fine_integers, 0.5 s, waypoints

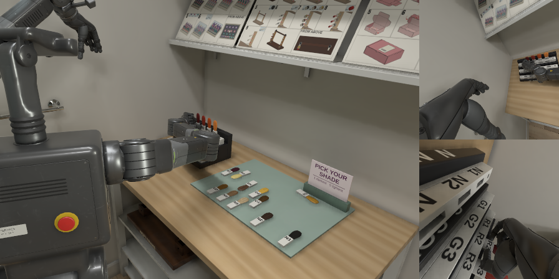R 692 -586 128, 26 -94 -21, 96 27 0, 10, tips 18 29 107, 18 64 108, 6 45 63, -10 43 56, -22 42 51. L 512 -123 508, 7 -4 -100, -86 50 -8, 96, tips 15 12 123, 21 -106 124, 4 -106 125, -13 -107 122, -28 -104 102. Base. Camera -660 -179 650, 87 -30 -39, -31 -95 3
69198,-58585,12828,11342,14961,-9219,1015,1783,2920,10660,1834,6397,10808,634,4473,6273,-988,4288,5626,-2161,4179,5079,51180,-12279,50784,-15487,26839,-1017,9600,1506,1198,12309,2109,-10565,12424,398,-10619,12530,-1253,-10690,12154,-2813,-10439,10221,0,0,0

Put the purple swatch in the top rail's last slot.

69071,-58332,12828,11372,14982,-9224,1714,1731,2484,10647,1750,6838,10805,634,4373,6773,-980,4086,5935,-2161,4079,5328,51103,-12299,50809,-15482,26835,-1024,9600,1506,1197,12309,2109,-10565,12424,398,-10619,12530,-1253,-10690,12154,-2813,-10439,10221,-13,-35,5
